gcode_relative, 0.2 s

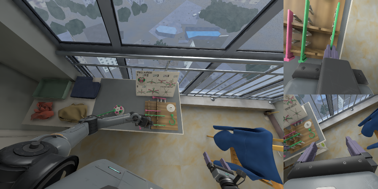R 257 -447 308, 68 4 -73, 3 -100 -3, 94. L 326 -29 86, 12 -38 -92, -95 -32 0, 5. Base. Head 22 67. Camera 214 22 1007, 36 15 -92, 37 -93 0

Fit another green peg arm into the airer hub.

T2 G91 G1 X0.1 Y-0.1 Z30.5 A0.0 B0.0 C0.0 S0.0
